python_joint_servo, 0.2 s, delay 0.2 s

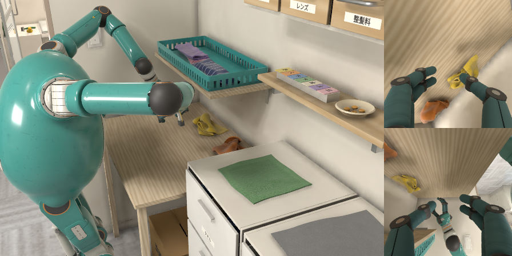R joints 89 72 -88 119 125 -32 -139, 397 -59 232, 2 74 -67, -100 1 -3, 44, tips 0 -31 146, 12 30 147, -12 30 147. L joints 112 65 -123 118 -117 46 123, 483 235 142, 41 4 -91, 75 55 36, 44, tips 0 31 145, 12 -30 146, -12 -30 147. Torso joints 484. Base. Camera -68 -1414 868, 34 83 -43, 92 -39 -3
right.servo_j([1.555, 1.264, -1.538, 2.070, 2.182, -0.562, -2.418])
right.gripper.move(0.044)
right.move_thumb(0.000, -0.031, 0.146)
right.move_index(0.012, 0.030, 0.147)
right.move_middle(-0.012, 0.030, 0.147)
left.servo_j([1.948, 1.126, -2.154, 2.061, -2.051, 0.811, 2.141])
left.gripper.move(0.044)
left.move_thumb(0.000, 0.031, 0.145)
left.move_index(0.012, -0.030, 0.146)
left.move_middle(-0.012, -0.030, 0.147)
torso.move(0.484)
base.move(0.000, 0.000, 0.000)

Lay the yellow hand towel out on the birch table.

right.servo_j([1.408, 1.212, -1.476, 2.021, 2.249, -0.515, -2.550])
right.gripper.move(0.041)
right.move_thumb(0.000, -0.028, 0.145)
right.move_index(0.012, 0.027, 0.146)
right.move_middle(-0.012, 0.027, 0.147)
left.servo_j([1.824, 1.045, -2.112, 1.863, -2.131, 0.741, 2.220])
left.gripper.move(0.045)
left.move_index(0.012, -0.031, 0.146)
